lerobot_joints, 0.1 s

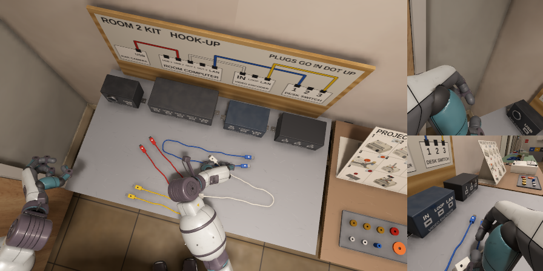R joints 14 11 -15 113 -35 -102 114, 587 -300 61, 50 -9 -86, -17 -99 1, 10, tips 24 36 132, 26 80 134, 9 54 92. L joints 23 46 -24 137 5 -87 115, 601 237 279, 60 -40 -69, -55 -83 0, 14, tips 24 -34 134, 26 -82 136, 9 -55 93. Torso joints 556. Base. Camera 395 -221 1160, 28 -3 -96, -10 -100 0
{"right_j1.pos": 13.5, "right_j2.pos": 11.4, "right_j3.pos": -15.1, "right_j4.pos": 112.8, "right_j5.pos": -35.4, "right_j6.pos": -102.5, "right_j7.pos": 114.3, "right_grip.pos": 9, "right_thumb_x.pos": 24.4, "right_thumb_y.pos": 36.4, "right_thumb_z.pos": 132.0, "right_index_x.pos": 26.2, "right_index_y.pos": 79.7, "right_index_z.pos": 133.6, "right_middle_x.pos": 8.6, "right_middle_y.pos": 54.2, "right_middle_z.pos": 92.1, "left_j1.pos": 23.2, "left_j2.pos": 45.7, "left_j3.pos": -24.2, "left_j4.pos": 136.9, "left_j5.pos": 5.0, "left_j6.pos": -86.8, "left_j7.pos": 115.2, "left_grip.pos": 12, "left_thumb_x.pos": 24.2, "left_thumb_y.pos": -33.7, "left_thumb_z.pos": 133.6, "left_index_x.pos": 26.1, "left_index_y.pos": -81.8, "left_index_z.pos": 135.5, "left_middle_x.pos": 8.7, "left_middle_y.pos": -54.5, "left_middle_z.pos": 93.1, "t1.pos": 555.7, "forward.pos": 0.0, "left.pos": 0.0, "turn_left.pos": 0.0}

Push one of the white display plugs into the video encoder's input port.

{"right_j1.pos": 12.7, "right_j2.pos": 15.2, "right_j3.pos": -14.9, "right_j4.pos": 114.9, "right_j5.pos": -28.9, "right_j6.pos": -100.7, "right_j7.pos": 108.1, "right_grip.pos": 9, "right_thumb_x.pos": 24.4, "right_thumb_y.pos": 36.4, "right_thumb_z.pos": 133.0, "right_index_x.pos": 26.1, "right_index_y.pos": 77.5, "right_index_z.pos": 134.8, "right_middle_x.pos": 8.6, "right_middle_y.pos": 54.1, "right_middle_z.pos": 93.6, "left_j1.pos": 23.2, "left_j2.pos": 45.6, "left_j3.pos": -24.2, "left_j4.pos": 136.8, "left_j5.pos": 4.9, "left_j6.pos": -86.8, "left_j7.pos": 115.2, "left_grip.pos": 11, "left_thumb_x.pos": 24.1, "left_thumb_y.pos": -33.2, "left_thumb_z.pos": 132.7, "left_index_x.pos": 26.1, "left_index_y.pos": -81.9, "left_index_z.pos": 135.5, "left_middle_x.pos": 8.6, "left_middle_y.pos": -54.7, "left_middle_z.pos": 93.0, "t1.pos": 555.9, "forward.pos": 0.1, "left.pos": -0.1, "turn_left.pos": 0.0}
